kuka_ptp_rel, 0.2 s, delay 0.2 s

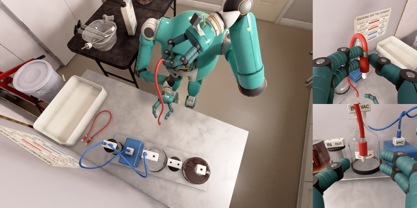R joints 32 20 -52 125 -46 -71 154, 479 -17 164, 99 13 -4, 13 -99 -6, 45, tips 0 -31 146, 12 30 147, -12 31 147. L joints 108 43 -13 103 71 -98 124, 449 28 628, 68 -63 -37, -68 -74 0, 8, tips 0 13 145, 12 -11 146, -12 -13 147. Torso joints 470. Base. Camera 746 148 1006, -35 -24 -90, -37 92 -10

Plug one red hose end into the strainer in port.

R: PTP_REL {A1 0.50, A2 -1.61, A3 2.54, A4 -2.62, A5 0.41, A6 2.93, A7 -0.49}
R: GRIP(30.4)
R: SET_thumb({thumb_x 0.0, thumb_y 4.1, thumb_z 0.0})
R: SET_index({index_x 0.0, index_y -2.9, index_z 0.0})
R: SET_middle({middle_x 0.0, middle_y -2.9, middle_z 0.0})
L: PTP_REL {A1 0.18, A2 -0.04, A3 -0.05, A4 -0.06, A5 -0.03, A6 -0.04, A7 0.03}
L: GRIP(0.0)
